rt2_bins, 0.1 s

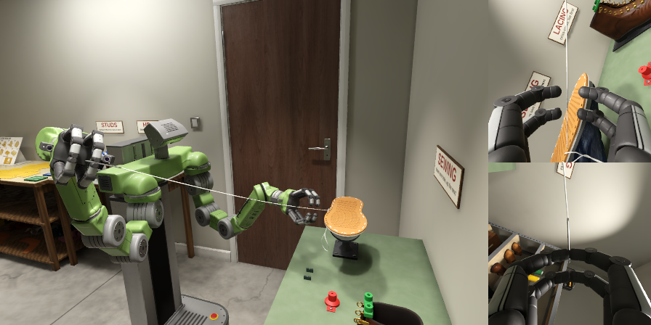R 428 -681 1334, 90 -44 0, 18 37 91, 0, tips 18 -7 130, 18 6 131, -18 6 130, -18 -6 130. L 720 -87 1029, 90 -43 0, -15 -31 -94, 22, tips 18 19 131, 18 -19 131, -18 -19 131, -18 19 131. Base. Camera 890 -1037 1444, -40 89 -24, 92 40 -5

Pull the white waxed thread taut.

0 128 129 128 128 128 128 255 128 128 128 128 128 128 128 128 128 128 128 128 128 128 128 128 128 128 211 128 128 128 128 128 128 128 128 128 128 128 128 128 128 128
